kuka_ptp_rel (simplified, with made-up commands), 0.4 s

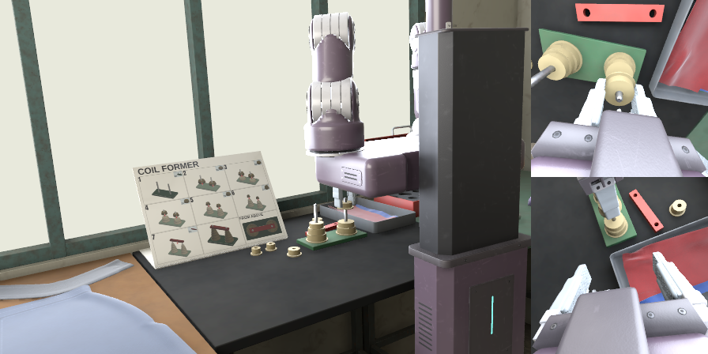R joints 26 52 2 129 -106 -42 -4, 338 -165 148, 6 68 -73, 99 -11 -2, 93. L joints -36 21 57 81 -1 22 42, 347 -21 111, 1 0 -100, 8 -100 0, 40. Torso joints 780. Base. Camera -832 747 460, 90 -39 -18, -41 -91 -7

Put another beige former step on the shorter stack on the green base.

L: PTP_REL {A1 -0.12, A2 1.64, A3 0.32, A4 -1.04, A5 -0.04, A6 -0.92, A7 0.16}
L: GRIP(30.2)
